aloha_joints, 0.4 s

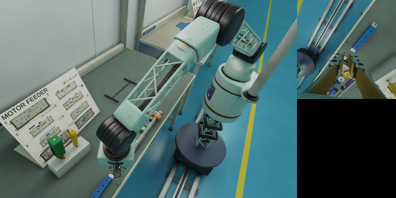R joints -54 62 66 -8 60 -40, 627 738 926, 2 -18 -98, 99 14 -1, 15. Torso joints 219. Base. Camera 538 1105 1705, 2 -73 -68, -98 -15 13
[-0.934, 1.083, 1.149, -0.141, 1.051, -0.705, 0.09, 0.219, 0.000, 0.000, 0.000]

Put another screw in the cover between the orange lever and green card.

[-0.897, 1.096, 1.288, -0.025, 0.770, -1.055, 0.09, 0.219, 0.000, 0.000, 0.000]
